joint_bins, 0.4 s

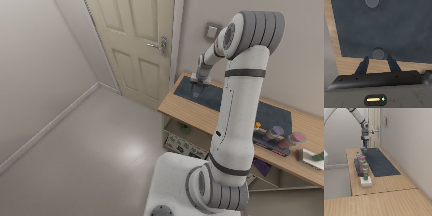R joints -8 38 102 0 40 12, 598 70 932, 0 0 -100, -8 -100 0, 54. Torso joints 549. Base. Camera -7 166 1569, 55 12 -83, 22 -98 0

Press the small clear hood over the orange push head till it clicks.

128 129 127 130 128 126 126 128 128 128 128
